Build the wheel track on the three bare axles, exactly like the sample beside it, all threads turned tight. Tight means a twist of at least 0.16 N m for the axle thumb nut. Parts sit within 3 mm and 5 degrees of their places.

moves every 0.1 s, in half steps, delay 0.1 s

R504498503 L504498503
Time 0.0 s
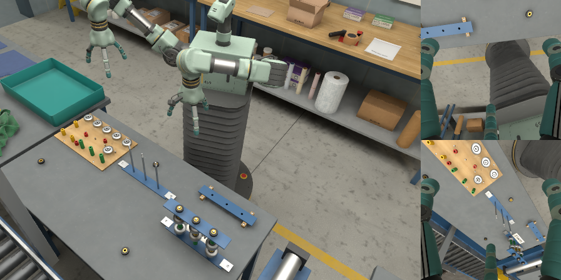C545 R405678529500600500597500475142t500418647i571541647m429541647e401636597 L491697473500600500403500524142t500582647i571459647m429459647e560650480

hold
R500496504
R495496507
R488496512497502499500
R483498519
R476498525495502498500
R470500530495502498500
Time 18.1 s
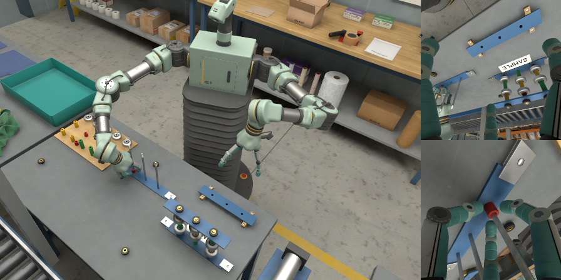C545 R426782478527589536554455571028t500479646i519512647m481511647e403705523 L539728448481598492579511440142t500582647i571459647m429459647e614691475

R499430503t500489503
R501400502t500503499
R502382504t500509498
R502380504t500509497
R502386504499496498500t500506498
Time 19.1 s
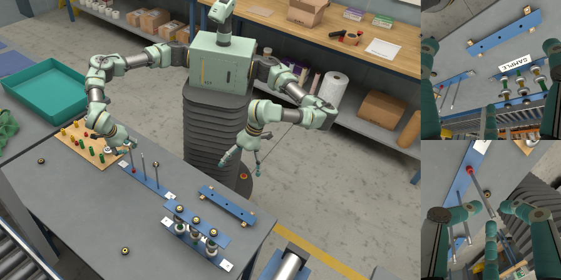C545 R425742478525590534548458577029t500477647i519512647m481511647e399681528 L539728447481598492579511440142t500582647i571459647m429459647e614691475

R420484574485472501500
R412518580484472499500
R409542579483470502500
R411548578483470502500
R413550577482468504500
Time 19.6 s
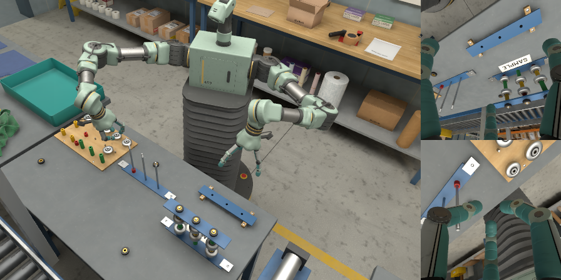C545 R408739493519594528531467589029t500478647i519512647m481511647e388678547 L539728448481598492579511440142t500582647i571459647m429459647e614691475

R414550579482468504500
R414550579480470505500
R414550579480470505500
R414550579481472507500
R414550579482472509500
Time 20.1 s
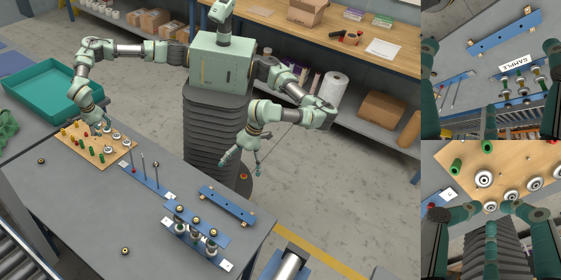C545 R386752511510598516506483598029t500478647i519512647m481511647e379687575 L539728448481598492579511440142t500582647i571459647m429459647e614691475

R416548578482474509500
R416548578484474508500
R418550575486476507500
R423552570486480507500
R440550555490484507500
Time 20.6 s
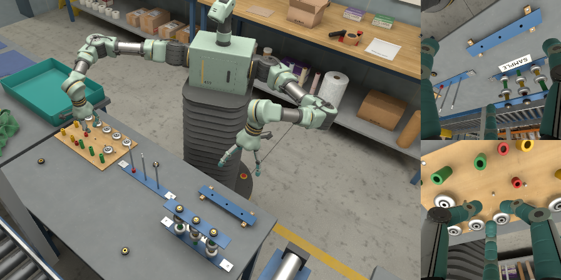C545 R368763526503600505489495599029t500478647i519512647m481511647e378694592 L538728448481598492579511440142t500582647i571459647m429459647e614691475

R461544539492490506500
R483526519
R495512507
hold
R503496501500500500500
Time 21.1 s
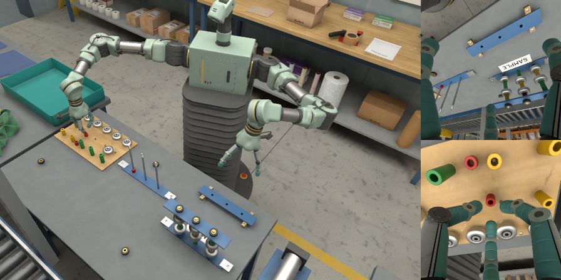C545 R359772534500600500481500598029t500478647i519512647m481511647e380697600 L538728448481598492579511440142t500582647i571459647m429459647e614691475

hold
hold
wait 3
R504494500
hold
hold
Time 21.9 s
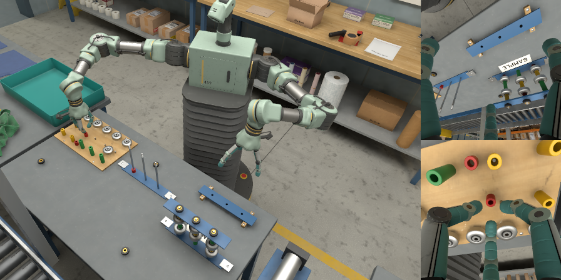C545 R359772534500600500481500598029t500478647i519512647m481511647e380697600 L538728448481598492579511440142t500582647i571459647m429459647e614691475

hold
R503516501
R503536501t500504500i496497500m504498500
R501552502t500505500i495497500m504497500
R501550502t500505500i495497500m504497500
R501532502t500505500i495497500m505497500
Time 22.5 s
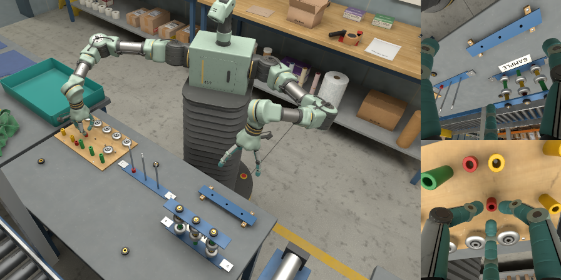C545 R360777534500600500481500598023t500480647i517510647m483510647e379697598 L538728448481598492579511440142t500582647i571459647m429459647e614691475

Rt500505500i495497500m505497500
R503500501t500505500i495497500m505497500
Rt500501500i498498499m502499499
Rt500504498i493496496m506497497
Rt500507496i489494493m510494494
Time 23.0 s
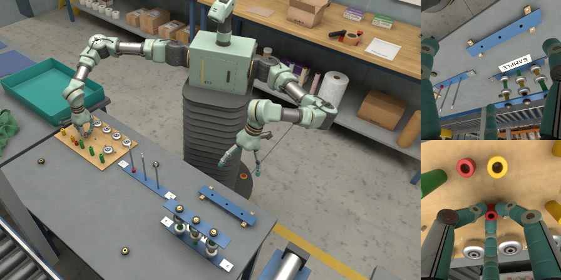C545 R359782534500600500481500598014t500485647i513508648m487508647e379697597 L539728448481598492579511440142t500582647i571459647m429459647e614691475

Rt500509495i488493492m512494493
R503494501i488493493
R504478500i489493494
R509458496m511495494
R529438482500506500500
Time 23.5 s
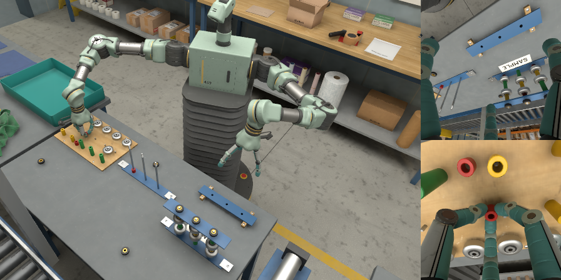C545 R360780534500600500481500598012t500486646i512507647m488507646e379697597 L538728448481598492579511440142t500582647i571459647m429459647e614691475

R551426462500512500500
R572418447500518500500
R582416436500520500500
R588416433500522500500
R590418432500522500500
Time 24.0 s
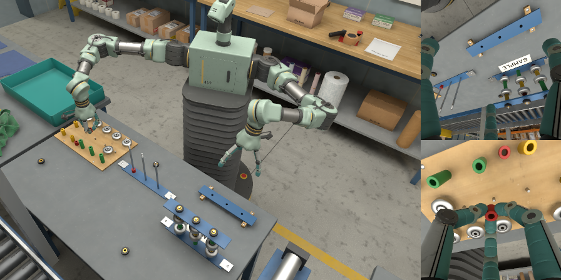C545 R374762522500600500494500600012t500486646i513507647m488507646e379694592 L539728448481598492579511440142t500582647i571459647m429459647e614691475

R590418432500524500500
R590418432500524500500e502456421
R590418432500526500500
R590418432500526500500
R591422432502526499500
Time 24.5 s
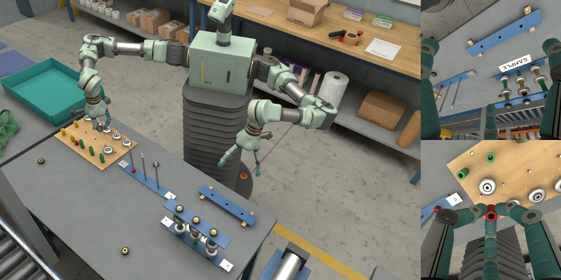C545 R392746508499600500511500599012t500486646i513507647m488507646e379687580 L538728448481598492579511440142t500582647i571459647m429459647e613691475

R594428428499526498500
R598440426499528498500
R602454422499528498500
R606470420500528500500
R607482417500526500500
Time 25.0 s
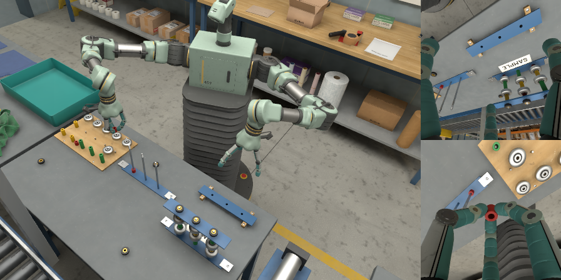C545 R413733492500600500531500595012t500486646i513507647m488507646e384678559 L538728448481598492579511440142t500582647i571459647m429459647e613691475

R607492417500526500500
R607496417499524498500
R607498417499524498500
R608498419498522501500
R606498420498522501500
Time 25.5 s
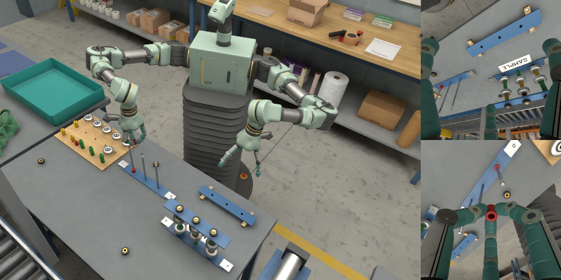C545 R437732473500600501549499587012t500486646i513507647m488507646e396676534 L539728448481598492579511440142t500582647i571459647m429459647e614691475

R603500424498520501500
R586500434499516498500
R565500451499510498500
R536498474i488494493m510496495
R514496491498502501500
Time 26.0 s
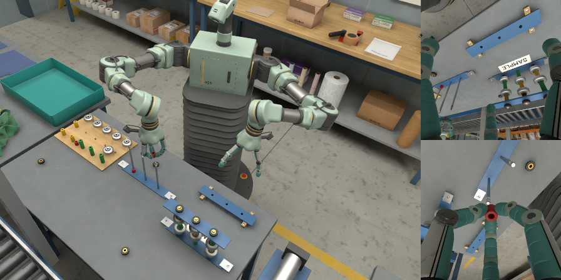C545 R456732457500600501560499580012t500486646i513507647m488507646e413676515 L539729447481598492579511440142t500582647i571459647m429459647e614691475

R501496502
hold
hold
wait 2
R497498504
R495500504
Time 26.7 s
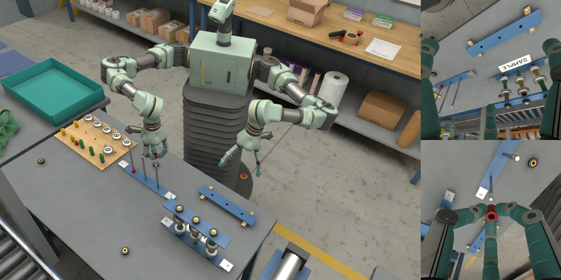C545 R457732457500600500560500580012t500486646i512507646m488507646e415676513 L539728447481598492579511440142t500582647i571459647m429459647e614691475

hold
hold
hold
R499514503
R498532501
R498540501
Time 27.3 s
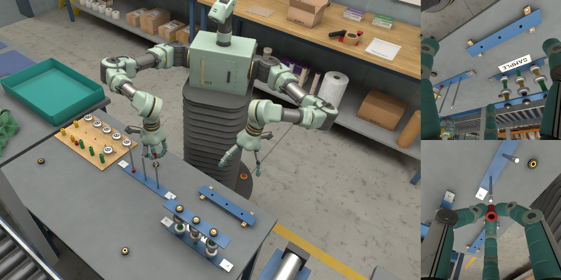C545 R457734457500600500560500580012t500486646i512507646m488507646e415677514 L539728448481598492579511440142t500582647i571459647m429459647e614691475

R498536501
R499536503
R500542504501500497500
R498552501509500491500
R496558497521500483500
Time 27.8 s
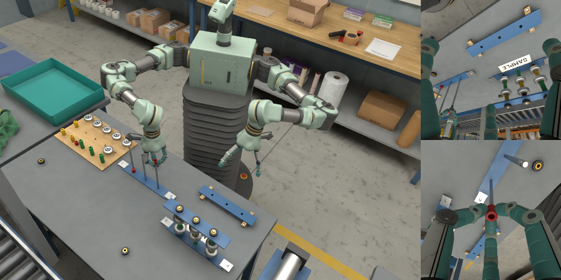C545 R457744457500600501560499580012t500486646i512508646m488507646e414684513 L539728448481598492579511440142t500582647i571459647m429459647e614691475

R496564495531500476500
R496564495534500475500
R496564495535500472500
R493564495534500475500
R494568496529500477500t501505498i488492494m511494494
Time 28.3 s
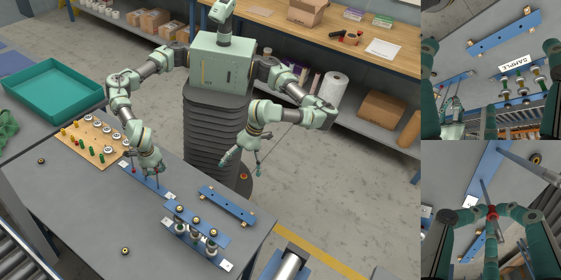C545 R456756456516596522558473577012t500488645i513509647m488508646e419693508 L539728448481598492579511440142t500582647i571459647m429459647e614691475

R496574497521500483500
R498586501511500490500
R499594503
R497582504
R497560504t500502499i490493494m509496495
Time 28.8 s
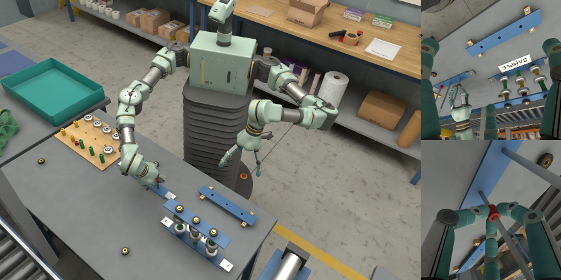C545 R456776455527589536553454571012t500489645i513510648m488508647e431708502 L539728448481598492579511440142t500582647i571459647m429459647e614691475

R499532503t500501500i497498499m503499499
Rt500499500i501500500m499500500
Rt500497500i502501500m498501500
Rt500496500i503501499m497501499
Rt500495500i503502499m497502499
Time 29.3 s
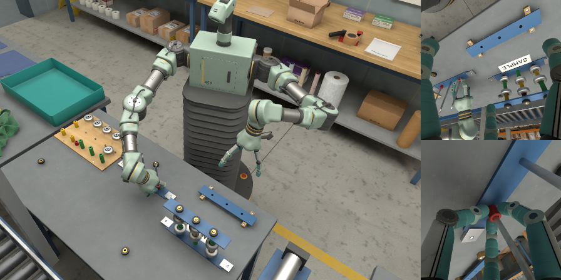C545 R456783455527589536553455571016t500488645i515511648m486509647e433711502 L539728448481598492579511440142t500582647i571459647m429459647e614691475

Rt500493501i505502499m495502500
Rt500491502i503501499
Rt500491503i502499500
Rt500491503
Rt500491503i500499500m499500500
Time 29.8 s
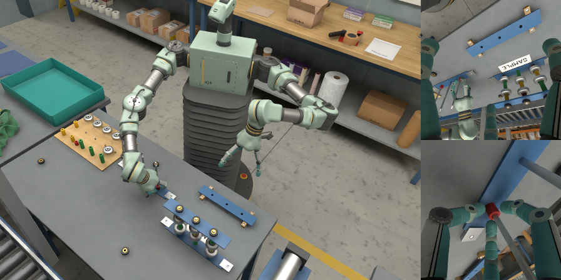C545 R456782455527589536553455571026t500482645i519512647m481512647e433711502 L539728448481598492579511440142t500582647i571459647m429459647e614691475

Rt500490503
Rt500490504
Rt500490504
R498502505t500489504
hold
R498500505t500488504
R498484505
R498460505t500488504
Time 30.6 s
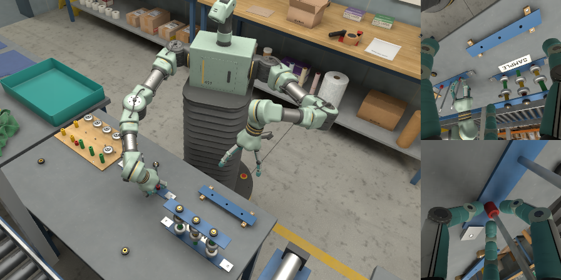C545 R456782455527589536553455572028t500479646i519511647m480512647e433710502 L539728448481598492579511440142t500582647i571459647m429459647e614691475

R498426505t500490503
R500396504t500500499i504502500m496502500
R501382506t500496497i511506500m489506500
R501380506t500494497i513507500m487507500
R501386506498500501500i510506500
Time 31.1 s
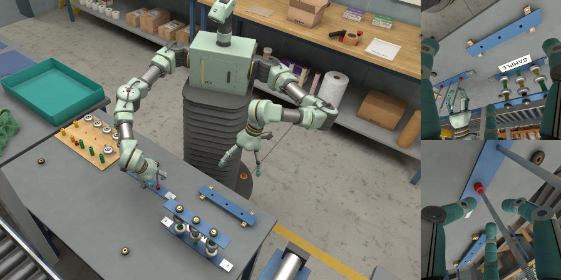C545 R456761455527589536554455572049t500466647i527516647m473516647e427697503 L539728448481598492579511440142t500582647i571459647m429459647e614691475

R501390506497500504500
R496392511495500504500
R492392520494500505500
R475400545490500507500
R461416570488500508500
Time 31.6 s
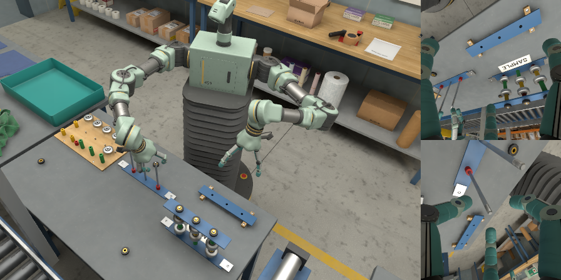C545 R455739457524591532555459573059t500462646i533519647m467519647e424684506 L539729447481598492579511440142t500582647i571459647m429459647e614691475

R441446595488500508500
R433476605488500508500
R429502612487500511500
R431514611487500511500
R433528610487500511500
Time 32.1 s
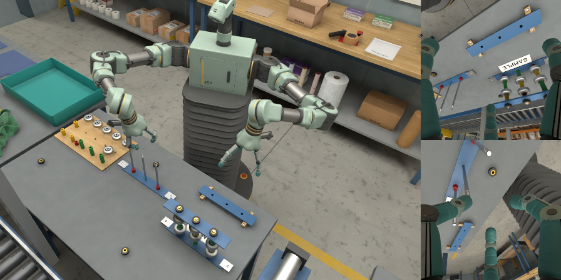C545 R440732480517596522558473577059t500462646i533519647m467519647e398677530 L539728448481598492579511440142t500582647i571459647m429459647e614691475

R436536606487500511500
R438548601487500511500
R440558598487500511500
R441566595487500511500
R443572594487500511500
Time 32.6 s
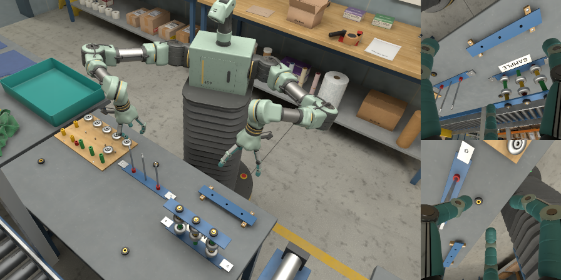C545 R427742500510599512560484579059t500462646i533519647m467519647e386683550 L539728448481598492579511440142t500582647i571459647m429459647e614691475

R446574590489500510500
R449580587489500510500
R454586575489500510500
R463592562491500509500
R477584540492500506500
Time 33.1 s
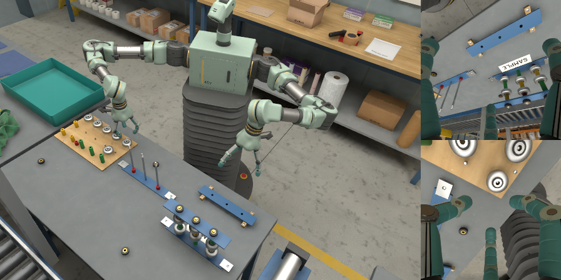C545 R414760518502600503560496580059t500462646i533519647m467519647e379692575 L539728448481598492579511440142t500582647i571459647m429459647e614691475

R489568523
R497540508
hold
hold
hold
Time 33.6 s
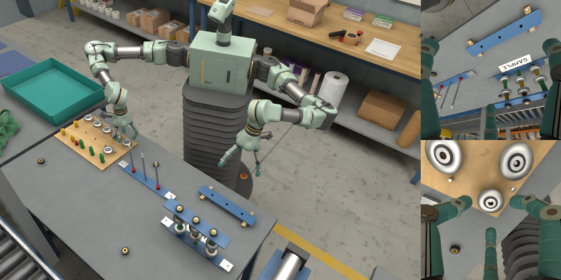C545 R412772522500600500560499580060t500462646i533519647m467519647e378697582 L538728448481598492579511440142t500582647i571459647m429459647e613691475

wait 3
R503496501
hold
hold
R503516501
R503538501t500504500i496498500m504498500
R503554501i495497500m505497500
R501552502498500501500t500504500
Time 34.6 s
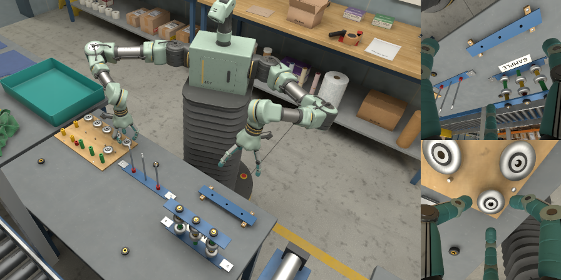C545 R412775522500600500560499580058t500463646i532519647m467519647e378698581 L539728448481598492579511440142t500582647i571459647m429459647e613691475

R501534502t500504500i495497500m505497500
Rt500504500i495497500m505497500
R503502501t500504500i495497500
R503498501t500501500i498499499m502499499
Rt500504499i494496498m506497498
